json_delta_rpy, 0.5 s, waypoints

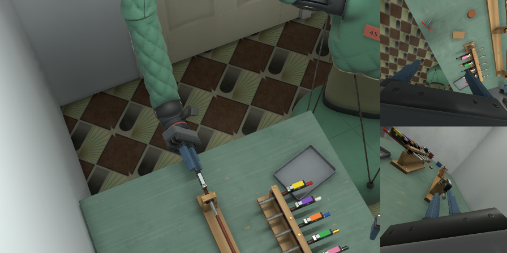R 621 -458 78, 79 61 0, 37 -48 80, 19. L 789 77 316, 0 0 -100, 0 -100 0, 110. Camera 1332 -171 1693, -45 -18 -87, -27 96 -6

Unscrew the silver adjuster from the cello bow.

{"right": {"position": {"x": 0.2, "y": 0.1, "z": 0.1}, "rotation": {"roll": 57.9, "pitch": 33.4, "yaw": 18.8}}, "left": {"position": {"x": 0.0, "y": -0.4, "z": -0.1}, "rotation": {"roll": -0.1, "pitch": -0.1, "yaw": 0.0}}}
